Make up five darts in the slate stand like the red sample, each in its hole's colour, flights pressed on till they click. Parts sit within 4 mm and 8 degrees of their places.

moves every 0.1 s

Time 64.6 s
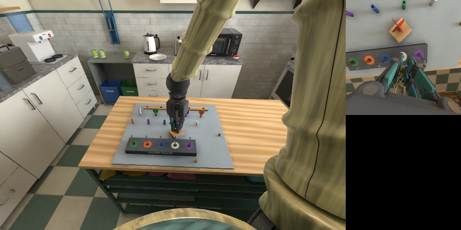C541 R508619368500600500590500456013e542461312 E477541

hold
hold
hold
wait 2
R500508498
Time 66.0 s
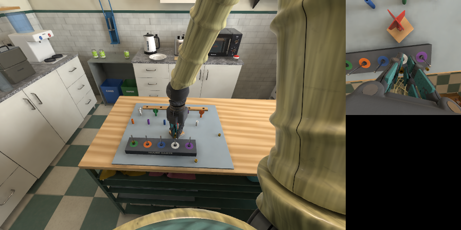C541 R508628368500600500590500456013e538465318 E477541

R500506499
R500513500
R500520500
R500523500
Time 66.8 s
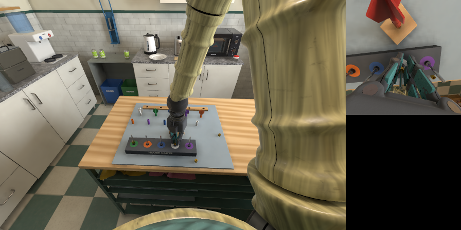C541 R508642367500600500590500456013e531473329 E477541

hold
hold
hold
hold
hold
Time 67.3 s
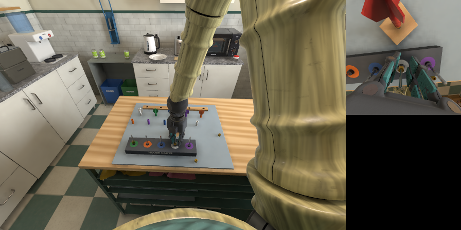C541 R508643367500600500590500456026e530473330 E477541

R500492500
R500483500
R503474503
R508468508500499500500e526484481
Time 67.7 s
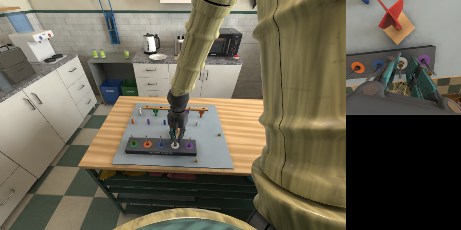C541 R509636368500600500590500456026e534469325 E477541

R518468518500497500500e537487486
R530474526500495500500
R541487532500493500500
R550500532500492500500
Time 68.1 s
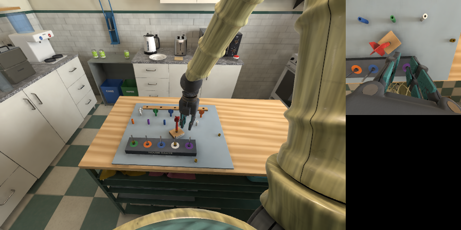C541 R524625380500600500593500464026e552466322 E477541

R554511528500490500500
R555519524500489500500
R556524518500489499500e541519520
R555526513501490499500e539520517
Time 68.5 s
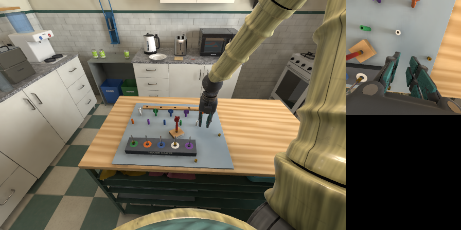C541 R549633390499600499598501479026e573473330 E477541

R550525508501490499500
R544522503501490499500
R535518500501492499500
R526515499500494499500
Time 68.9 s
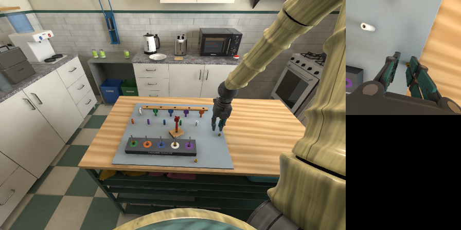C541 R566642391499600500600501491026e587480334 E477541

R516512499500496499500
R508509498
R503504498
R500500499500499500500
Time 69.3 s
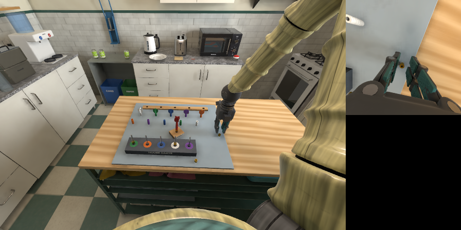C541 R571646391500600500600500495026e590483336 E477541

hold
hold
hold
hold
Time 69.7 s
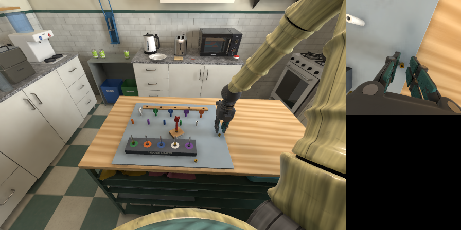C541 R571646391500600500600500496026e590483336 E477541

hold
hold
R500506500501500500494
R500512500
R500513500
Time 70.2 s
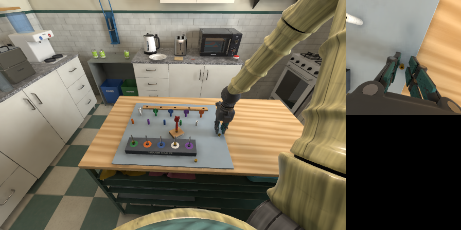C541 R571648391500600500600500496020e589484338 E477541

R500511500
R500507499
R500504499
hold
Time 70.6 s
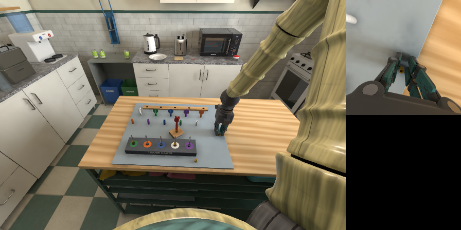C541 R571652391500600500600500496020e588486341 E477541

hold
R499499500500500500480
hold
hold
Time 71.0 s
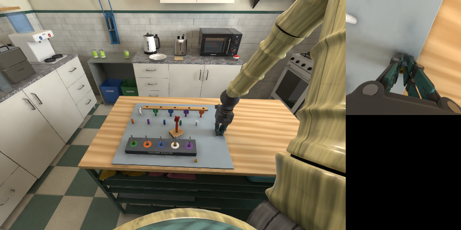C541 R571652391500600500600500496012e588486341 E477541

hold
R500500500
hold
hold
hold
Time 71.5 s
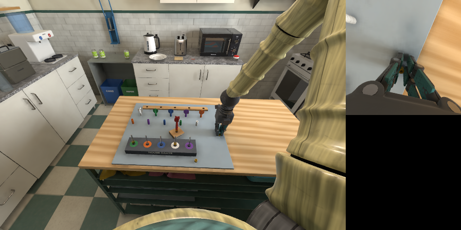C541 R571652391500600500600500496012e588486341 E477541

R500494499
R499487499e505493491
R493482496500502500500e501489487
R486479492500504500500e492485485
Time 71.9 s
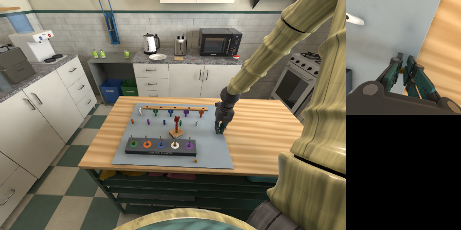C541 R569647390500600501600501494012e589483337 E477541

R476476486500509499500e479479483
R467472480499516499500e469474480
R461471476499522500500e459472477
R458471474500527500500e456473473
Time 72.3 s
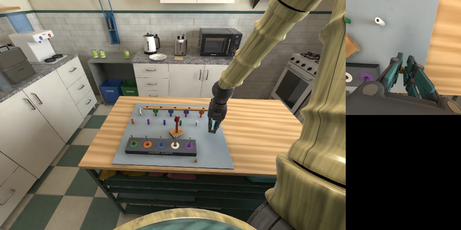C541 R554635381501600501594500467012e575472329 E477541

R458473473500530500500e455475471
R458475475499531501500e455478470
R462479478499531501500e459483472
R467482481499530501500
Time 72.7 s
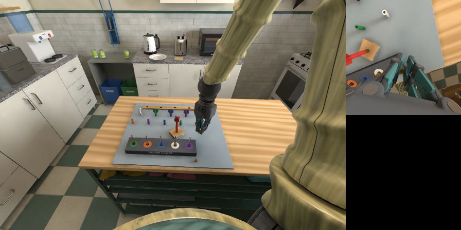C541 R537624371501600501569500428012e554462315 E477541

R474486484499526501500
R480489488500521500500
R486493493500514500500
R491496496500507501500
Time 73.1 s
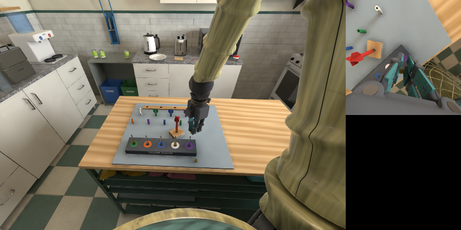C541 R529620366501600500548500412012e541459307 E477541

R497498498
hold
hold
hold
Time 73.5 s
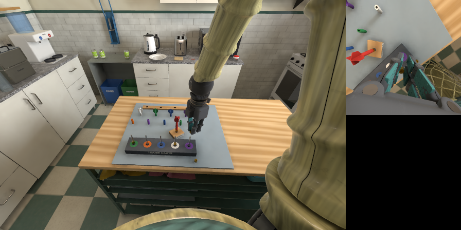C541 R528620366500600500547500411012e542458306 E477541

R499500500
hold
hold
R499508498
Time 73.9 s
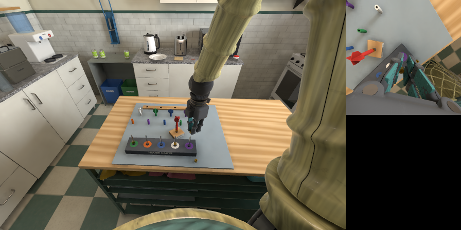C541 R528620366500600500547501412012e541459306 E477541

R499515497499501500500
R499515499
R499511500500500500500
R500509499
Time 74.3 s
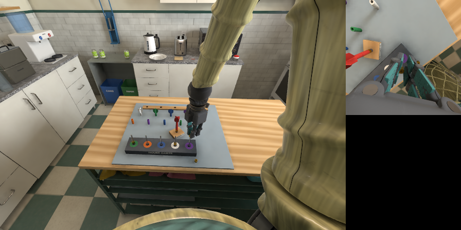C541 R528626365500600499546500411012e540461311 E477541

R500507499
R500504500
hold
hold
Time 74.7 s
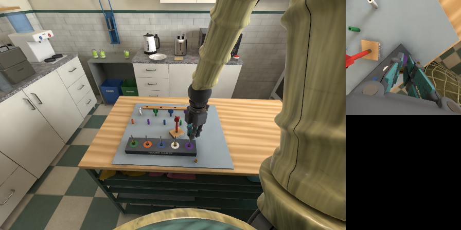C541 R528628365500600500546500411012e539462314 E477541

hold
R499506500
R499513500
R500520500
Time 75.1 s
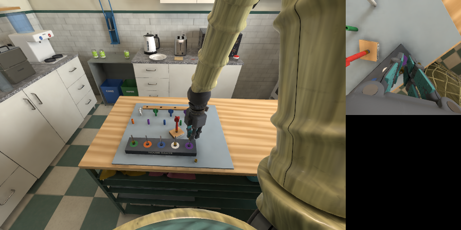C541 R528632365500600500546500411012e538464316 E477541

R500523500
R500523499
R500519500
R499513500
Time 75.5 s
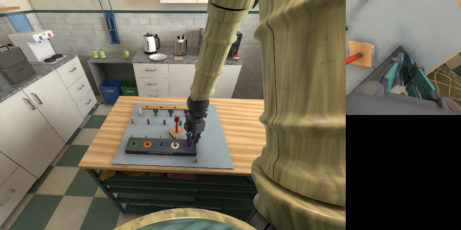C541 R528641365500600500546500411012e536470326 E477541

R499507499500500500514
R500502499
hold
R500500500
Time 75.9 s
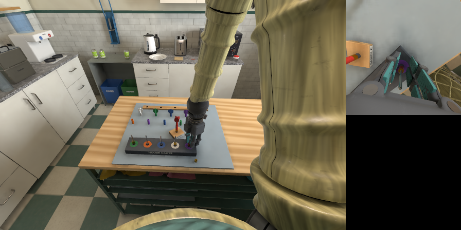C541 R528643365500600500546500411026e536471328 E477541

hold
hold
hold
R500492499
R501484500
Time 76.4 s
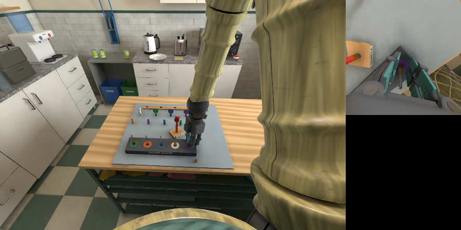C541 R528641365500600500546500411026e536470327 E477541

R506482499500502500500
R512485497500506500500e511490486
R519491491500514500500e511492488
R524498481500522500500e506494490
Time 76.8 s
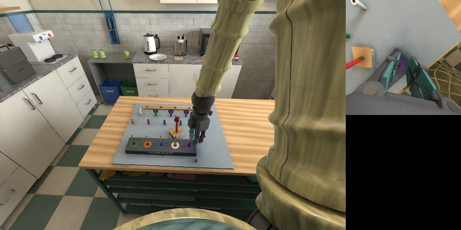C541 R533635363500600500536500407026e540466320 E477541

R520505471500529499500e498497493
R512510465500533499500e492500498
R504509475499525499500e491502502
R500504492499511499500e494502502
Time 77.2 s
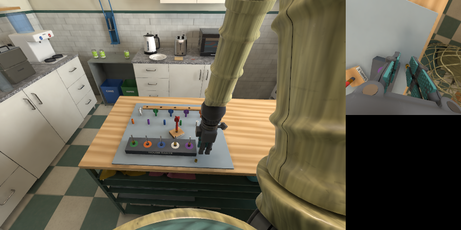C541 R540638351500600500494500400026e539465319 E477541

R500501500e497501501
Re499500500
hold
hold
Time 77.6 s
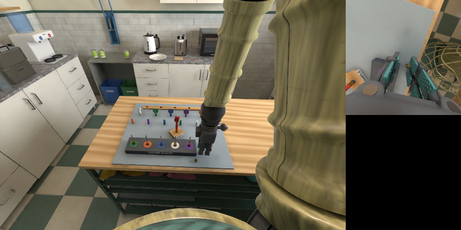C541 R540639351500600499491499400026e538465319 E477541

R500500499 B499500501
B490500501
B477500500
B468500500
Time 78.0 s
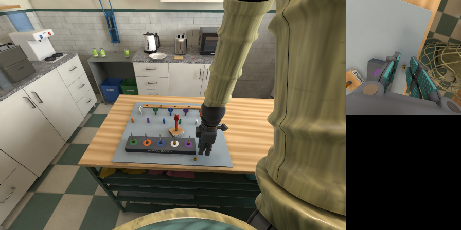C541 R540639350501600499492499400026e539465318 E477541

B467500500
B476500500
hold
hold
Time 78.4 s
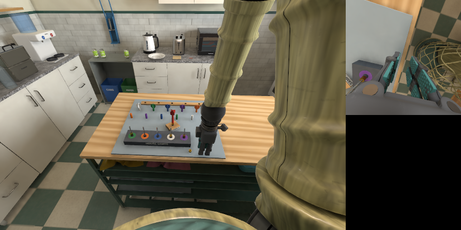C541 R539638351500600500492500400026e538465320 E477541

hold
hold
hold
hold
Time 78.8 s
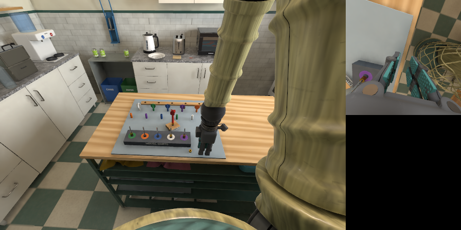C541 R540638351500600499492499400026e538465319 E477541

hold
R498501501500503500500
R495502501501507500500
R490506504501514500500
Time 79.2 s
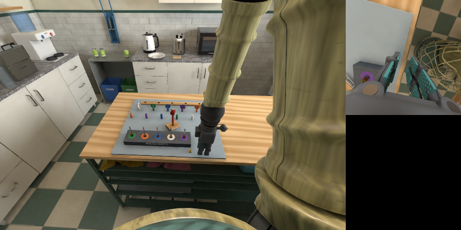C541 R539639351500600500486500401026e537466320 E477541

R486509507500521500500
R485510509500527500500
R484510508500530500500
R486509506500529500500
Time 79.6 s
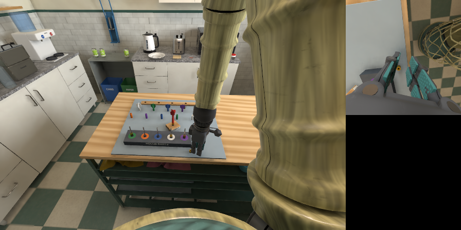C541 R532644354500600499450500414026e527470324 E477541

R489507506500526500500
R493504504500518500500
R496502502501510500500
R498501500501505500500
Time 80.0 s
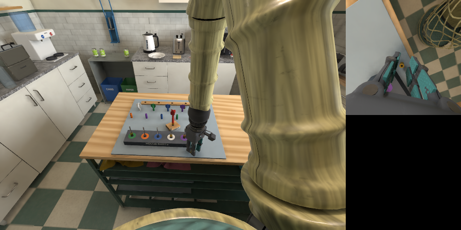C541 R529646356500600500427500432026e521472325 E477541

hold
hold
hold
R500499500
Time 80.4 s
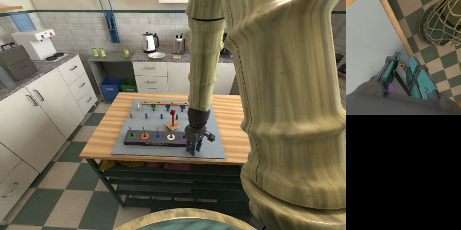C541 R528646356500600500426500433026e521472325 E477541

hold
hold
hold
R501506499500500500494
R501512498
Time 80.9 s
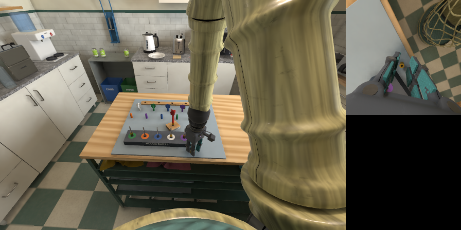C541 R529647356500600500426500433026e522473327 E477541

R501513499
R500511500
R500507500
R500504499
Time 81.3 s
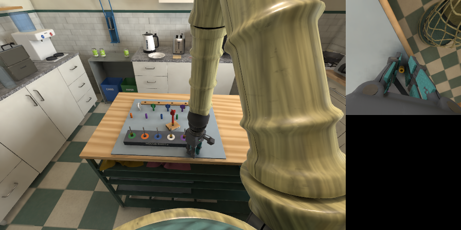C541 R529652356500600500426500433020e524477332 E477541

hold
hold
R500499500500500500480
hold
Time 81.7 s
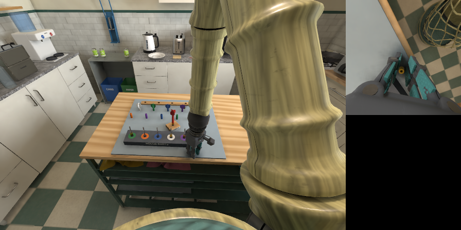C541 R529652356500600500426500433017e524477333 E477541

hold
hold
hold
hold
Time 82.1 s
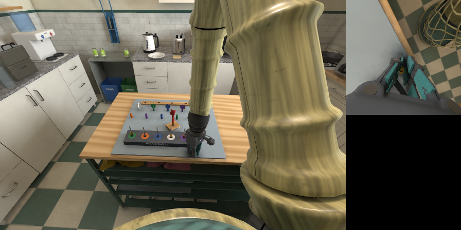C541 R529652356500600500426500433012e524477333 E477541

R499494500
R499488500
R497480501500498500500
R493474503500495500500e489484470
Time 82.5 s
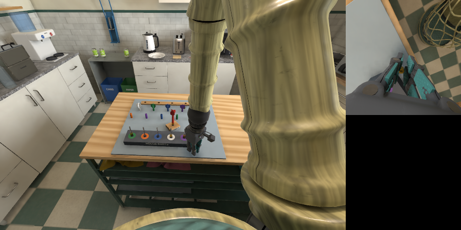C541 R528646356500600500428500431012e522473327 E477541

R483469509500489500500e482483464
R473466516500482500500
R464467521499475500500
R458471525499470500500
